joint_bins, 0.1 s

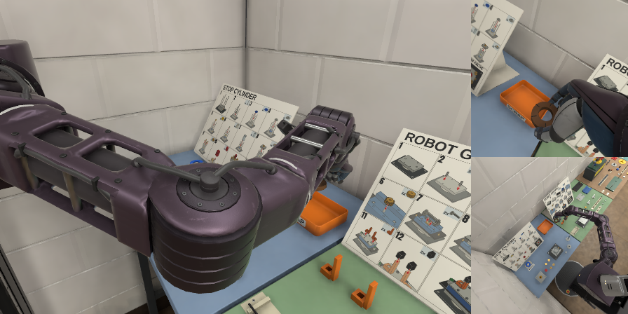R joints 66 60 -64 88 83 -53 18, 571 -251 1019, -5 29 -96, 98 19 1, 28, tips 12 12 104, 12 67 105, 6 38 52, -8 35 47, -18 35 43. Torso joints 724. Base. Camera 162 -596 1328, 47 77 -44, 85 -52 -1

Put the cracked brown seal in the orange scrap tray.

133 111 125 112 121 126 120 41 128 128 128 128 128 128 128 128 128 128 128 128 128 128 128 128 128 128 128
